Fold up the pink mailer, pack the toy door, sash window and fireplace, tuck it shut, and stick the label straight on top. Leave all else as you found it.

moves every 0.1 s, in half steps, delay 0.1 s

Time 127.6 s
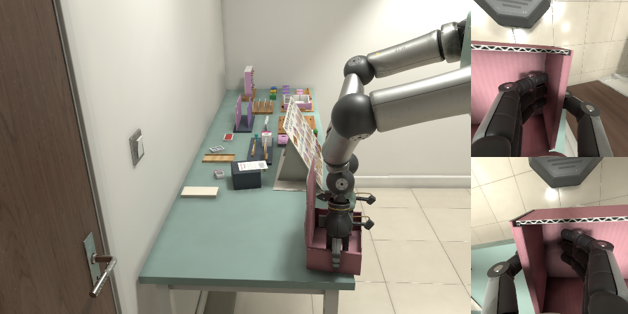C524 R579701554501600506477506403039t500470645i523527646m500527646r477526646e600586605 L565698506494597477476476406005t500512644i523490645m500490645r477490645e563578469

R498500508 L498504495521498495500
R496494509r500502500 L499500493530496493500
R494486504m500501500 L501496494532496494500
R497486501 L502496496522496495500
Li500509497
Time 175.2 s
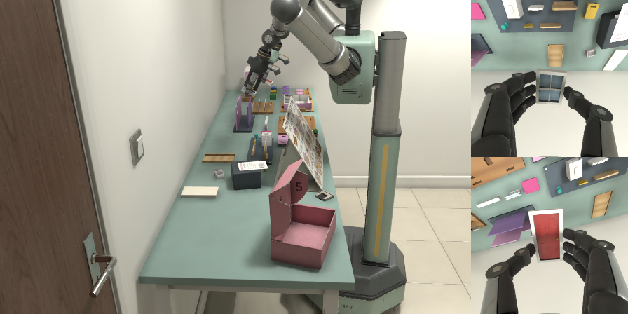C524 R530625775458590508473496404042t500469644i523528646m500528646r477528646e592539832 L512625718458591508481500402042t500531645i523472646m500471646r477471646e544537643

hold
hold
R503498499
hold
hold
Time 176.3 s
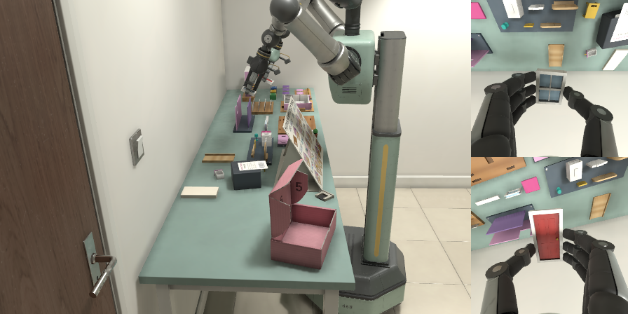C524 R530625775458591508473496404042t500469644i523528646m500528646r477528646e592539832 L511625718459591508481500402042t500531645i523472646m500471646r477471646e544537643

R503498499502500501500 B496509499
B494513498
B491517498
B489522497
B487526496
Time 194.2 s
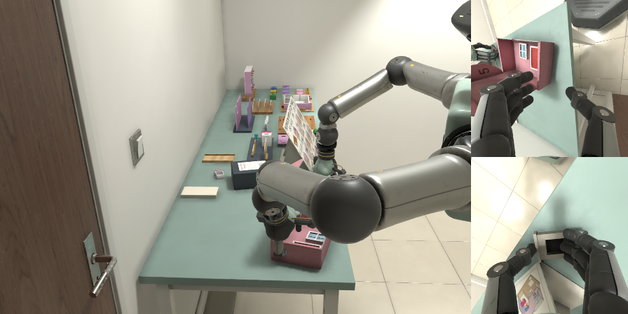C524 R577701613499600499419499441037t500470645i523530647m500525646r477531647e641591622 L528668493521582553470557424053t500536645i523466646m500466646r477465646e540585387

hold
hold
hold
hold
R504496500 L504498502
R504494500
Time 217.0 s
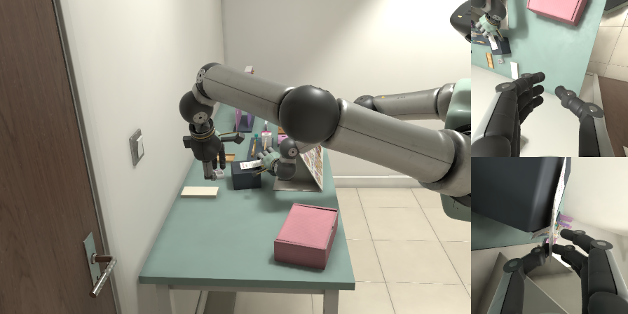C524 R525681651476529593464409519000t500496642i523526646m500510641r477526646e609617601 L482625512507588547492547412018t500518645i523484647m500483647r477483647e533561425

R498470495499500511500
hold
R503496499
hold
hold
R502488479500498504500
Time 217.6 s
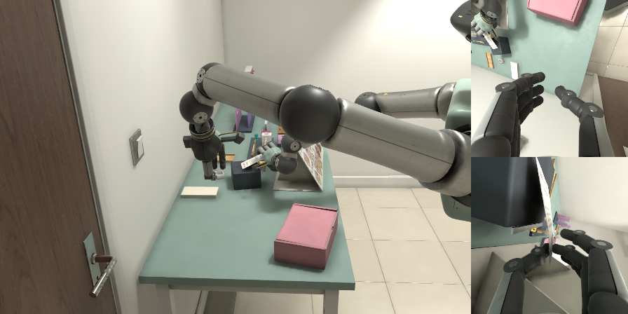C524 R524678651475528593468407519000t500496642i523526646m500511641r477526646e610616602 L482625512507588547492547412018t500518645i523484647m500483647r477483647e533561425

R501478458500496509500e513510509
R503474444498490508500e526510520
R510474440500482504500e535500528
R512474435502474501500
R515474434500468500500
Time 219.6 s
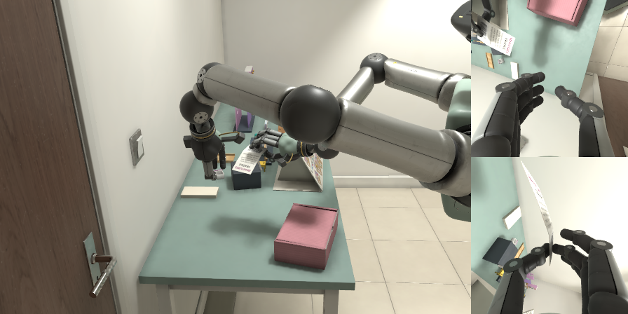C524 R513636573412517543472406481000t500497642i523526646m500511641r477526646e613584606 L482625512507588547492547412018t500518645i523484647m500483647r477483647e533561425

R469448413506482505500
R469446413504482504500e464462455
R469448413504482504500
R468448411504482504500
R471452419504482504500
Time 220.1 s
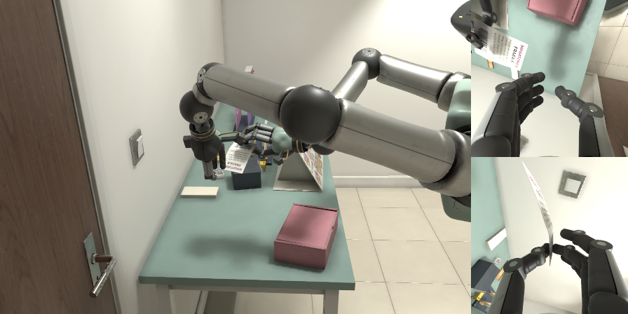C524 R503622549405512529480406472000t500497642i523526646m500511641r477526646e603576595 L482625512507588547492547412018t500518645i523484647m500483647r477483647e533561425

R485468450503488504500
hold
hold
hold
hold
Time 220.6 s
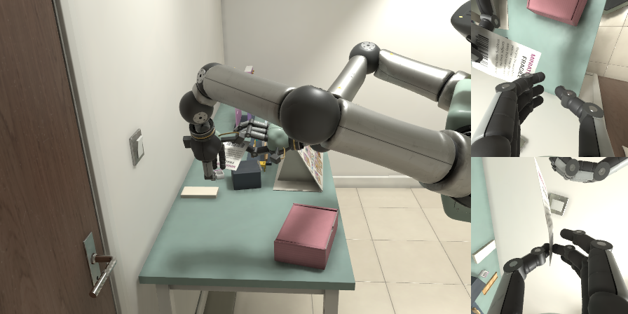C524 R501619543403510524483406470000t500497642i523526646m500511641r477526646e602572592 L482625512507588547492547412018t500518645i523484647m500483647r477483647e533561425

hold
B498498501
R503498499 B490492503
B479484505
B469476507
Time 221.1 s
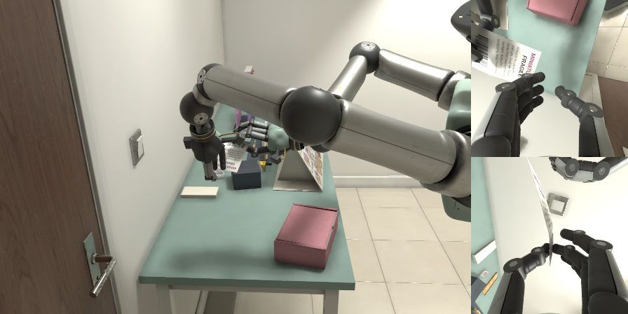C524 R504620542403511523483406470000t500497642i523526646m500511641r477526646e606573592 L485626512507588547494548412018t500518645i523484647m500483647r477483647e539561425

B461470510
B456465511
B452462512
B453463512
B454464512
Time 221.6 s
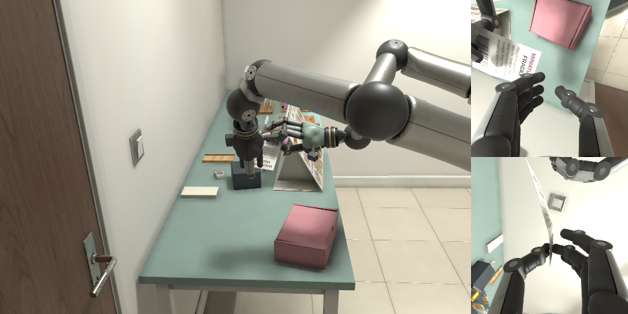C524 R533619542402510519484406469000t500497642i523526646m500511641r477526646e632572596 L516625510505588547497547412018t500518645i523484647m500483647r477483647e572561426

B459468511
B464472510
B473478507
B484487504
B494496501
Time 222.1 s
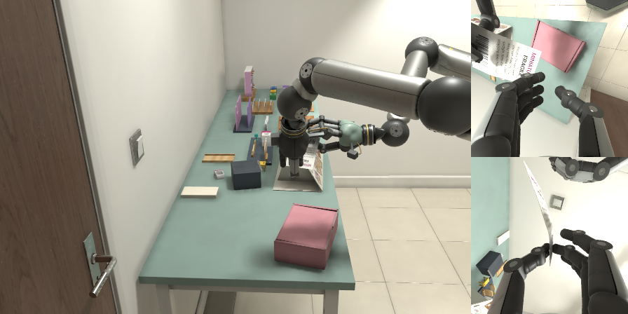C524 R553618542402510516486406469000t500497642i523526646m500511641r477526646e649572599 L537624510503588547499547412018t500518645i523484647m500483647r477483647e594561428

hold
hold
hold
hold
hold
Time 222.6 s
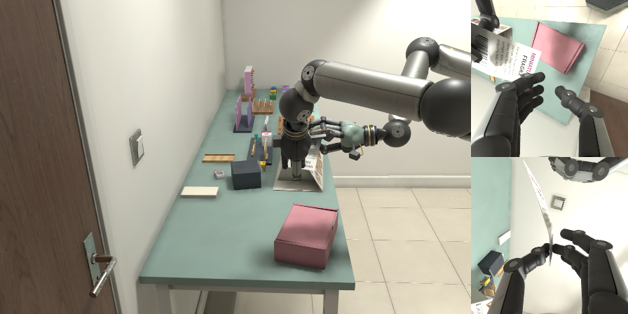C524 R552619542402510516485406468000t500497642i523526646m500511641r477526646e649572599 L536625510504588548500548412018t500518645i523484647m500483647r477483647e594561427

R505496503500500500500
R502500501
hold
hold
hold
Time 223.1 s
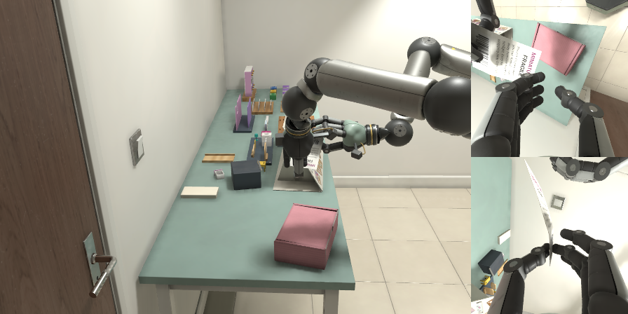C524 R553619542402510516485406468000t500497642i523526646m500511641r477526646e650572599 L536625510503588547500548412018t500518645i523484647m500483647r477483647e595561427

R506504501e499502497 L506504501e498508508
R504516500e499514497 L504514500e498520508
R502528501e499526497 L502528501e498532508
R502536501e499534497 L502538501e496540507
R504546502e498536495 L504548502e496546504
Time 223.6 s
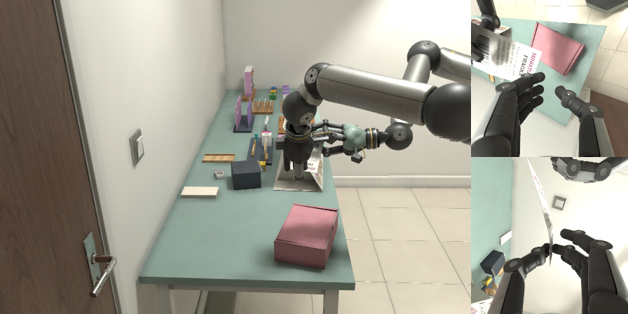C524 R553625542402510516485406468000t500497642i523526646m500511641r477526646e650578599 L536631510503588547500547412018t500518645i523484647m500483647r477483647e594567427

R504544500e498534495 L504544502e497544505
R504540500e498536495 L504540500e496544507
R504536500e499536497 L504536500e498542508
R503538499e499538497 L503538499e498542508
R502540501e499538497 L502540501e498542508
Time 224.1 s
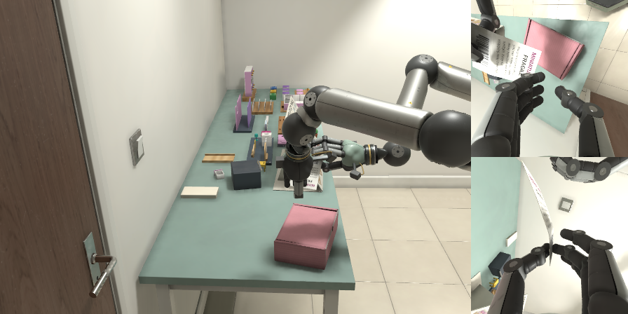C524 R553636542402510516485406468000t500497642i523526646m500511641r477526646e649589598 L537642510503588547500547412018t500518645i523484647m500483647r477483647e594579427

R502540501e499536497 L504540502e498542508
R504538500e499536497 L504540502e496542507
R504532500e499534497 L504532502e498540508
R504536500e499536497 L504536502e498540508
R504536500e499536497 L504534500e498540508
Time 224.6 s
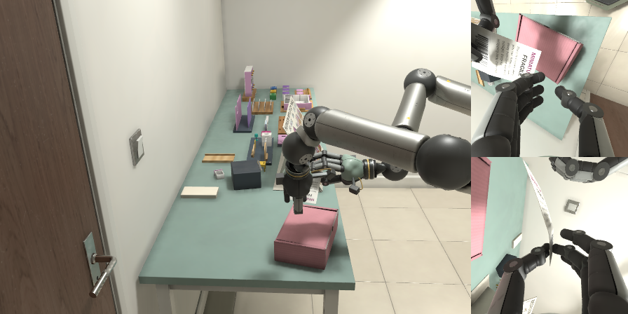C524 R553647542402510516485406468000t500497642i523526646m500511641r477526646e649600598 L536653510503588548500548412018t500518645i523484647m500483647r477483647e594590427

R504538502e499536497 L503536499e498542508
R502538501e499538497 L502538501e498542508
R503540499e499540497 L504540502e498544508
R503540499e499540497 L504540502e497544505
R504536500e501536498 L503538499e499540506
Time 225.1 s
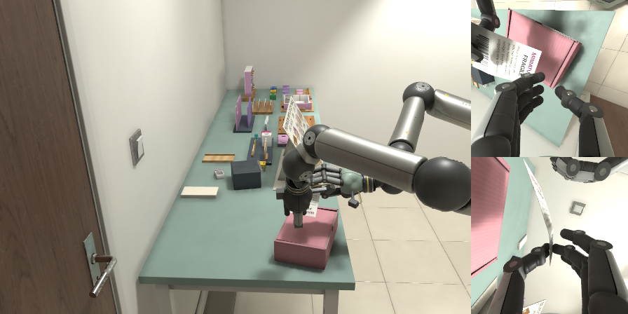C524 R553659542402510516485406468000t500497642i523526646m500511641r477526646e649612598 L537665510503588547500548412018t500518645i523484647m500483647r477483647e594601427

R504526502e502536501 L503528499e500536509
R504514502e502526501 L504514502e500526509
Re500510500
hold
R503498499
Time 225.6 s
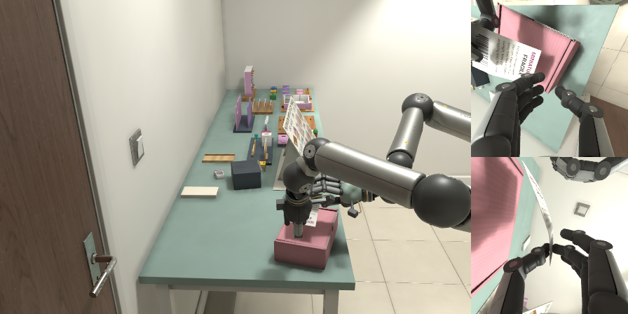C524 R553663542402510516485406468000t500497642i523526646m500511641r477526646e650617599 L536669510503588548500548412017t500518645i523484647m500483647r477483647e595606427

hold
hold
R504512500499504497500 L502502505504484497500
R504524500498506495500 L505504509506470492500
R507530504498506495500 L502506510507464490500
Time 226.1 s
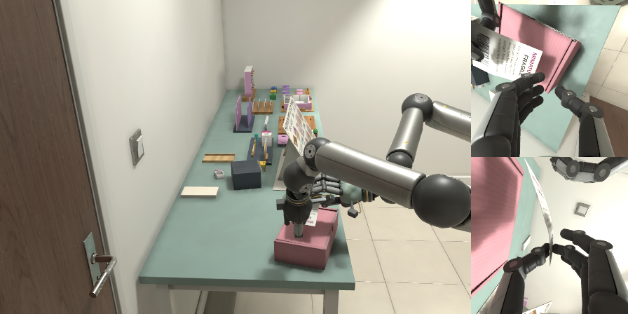C524 R553666542402512517483406469000t500497642i523526646m500511641r477526646e648623599 L536670511501587549507549413017t500518645i523484647m500483647r477483647e594608424

R509526509500504496500 L501504512509464491500
R510522516504502497500 L504504511509464491500
R511518519506500496500 L504502511508464493500
R510518516513500495500 L504504511506464492500
R509516513519500494500 L504504511507464490500
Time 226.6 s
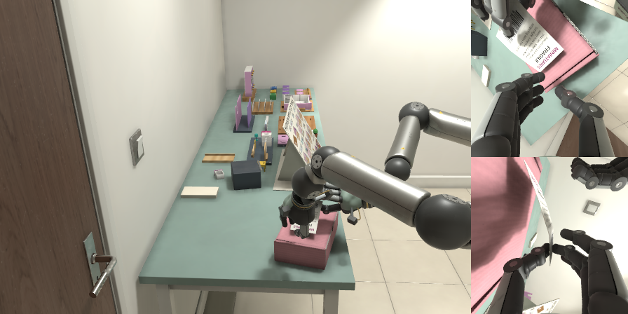C524 R555672545403515520479408466000t500497642i523526646m500511641r477526646e649625601 L536671513491584554540553425017t500518645i523484647m500483647r477483647e594614418

R506512510520500492500e494498490 L503506513509464491500
R505508507520500492500 L501504512509464491500e500512491
R504504504521500493500 L504504511507464490500
R504504504521502493500 L504502511506464492500
R504504504521502493500 L503504513508464493500
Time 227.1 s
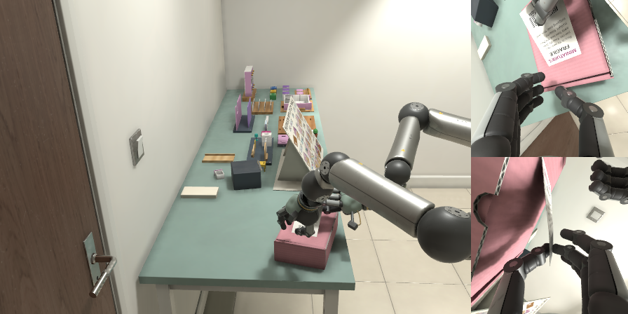C524 R555676548405518524472420448000t500497642i523526646m500511641r477526646e647627599 L536673517479581555570552451017t500518645i523484647m500483647r477483647e594618415

R503504504520500492500 L504506515508468493500
R502502501513500495500 L512512530505480494500
L521520548
L524524559e486504542
L522524555499500502500e488502543
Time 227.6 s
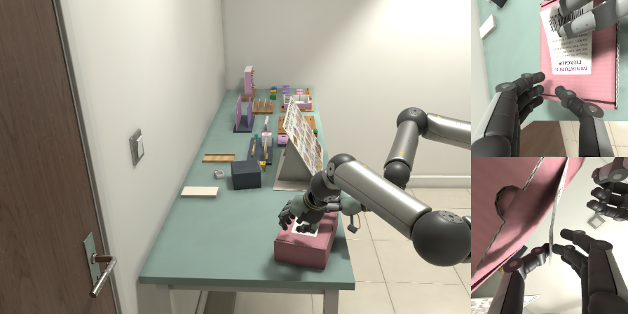C524 R555677548405519526469426440000t500497642i523526646m500511641r477526646e646629598 L539678526474580554579550465017t500518645i523484647m500483647r477483647e591620421

R504498500 L514514534
hold
hold
L503498499
hold
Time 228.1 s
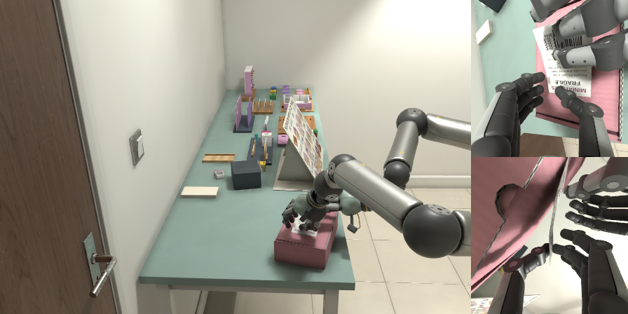C524 R555677548405519526469426440000t500497642i523526646m500511641r477526646e646630598 L540680530473580554578551465017t500518645i523484647m500483647r477483647e590620424

L504506502
L504516500
L505520498
L506518501
L506506505t500503501
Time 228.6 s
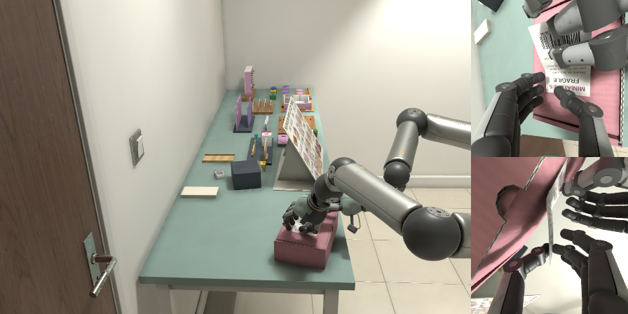C524 R555677548405519526469426440000t500496642i523526646m500511641r477526646e646630598 L541682530473579554578551465014t500514644i523484647m500483647r477483647e590622423

L505494507t500506502
L506492510t500508503
L506498510t500507502
L505508507
L505516507t500505502
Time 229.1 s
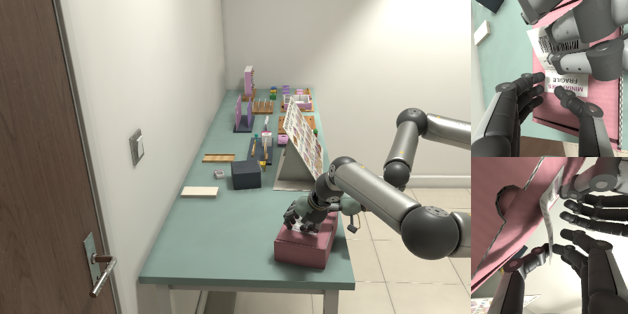C524 R555677548405519526469426440000t500496642i523526646m500510641r477526646e646630598 L541682532473579554578551465016t500516644i523484647m500483647r477483647e590622425

L504516504t500506502
Lt500508503
hold
Lt500510504
Rt500503499m500495498 Lt500511504
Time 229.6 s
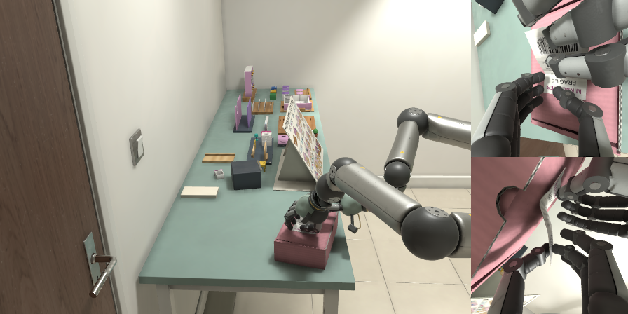C524 R556677548405519526469426440000t500496642i523526646m500511641r477526646e646630598 L542683532473579554578551465014t500514643i523484647m500483647r477483647e590622425

R504496502t500501499m500498499 Lt500512504
Rt500499500m500501500 Lt500513504
R503494504i500501500r500501500
R503492504t500499500i500502500m500501500r500502500 Lt500514505
R504492504t500499500m500501500 Lt500515505
